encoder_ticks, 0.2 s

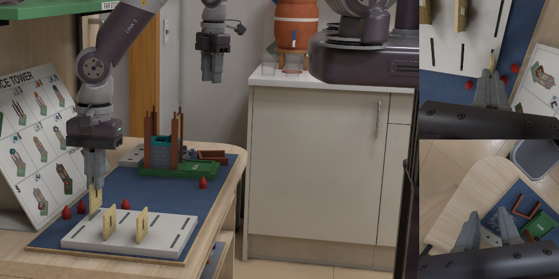R joints 8 13 51 86 0 29 -57, 421 -236 208, 1 0 -100, -76 65 -1, 32. L joints 22 67 16 59 0 37 -111, 530 375 90, 1 1 -100, 100 1 1, 3. Torso joints 897. Base. Camera 112 1452 467, 18 -95 -25, -98 -19 2
2135,2201,2632,3023,2047,2377,1396,32,2293,2808,2234,2719,2044,2472,787,3,897,0,0,2048

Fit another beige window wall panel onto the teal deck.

2136,2201,2632,3023,2048,2376,1394,32,2261,2737,2268,2792,2043,2439,819,0,897,0,0,2048
